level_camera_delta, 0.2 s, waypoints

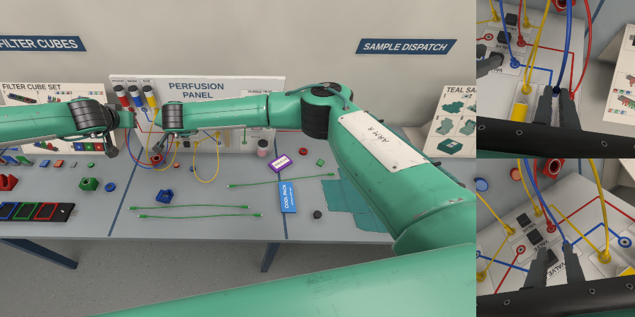R -229 546 578, -31 74 60, -89 -45 10, 22. L -352 490 549, 2 70 71, -100 1 1, 10. Base. Camera 759, 0 78 63, 100 0 0

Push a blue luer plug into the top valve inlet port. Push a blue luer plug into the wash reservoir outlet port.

R553477456498515489500 L511515541501500500490 B500499500
